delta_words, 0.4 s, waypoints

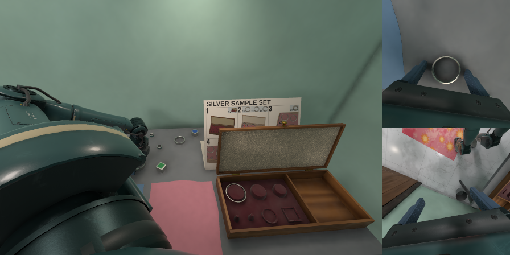R 437 223 -198, 0 100 0, -68 0 74, 110. L -239 554 463, -20 98 3, 19 1 98, 91. Base. Head 47 37. Camera 568, 0 61 80, 100 0 0

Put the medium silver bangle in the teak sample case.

R right 0 L tipaway 0 close 35 B500500500 E499500
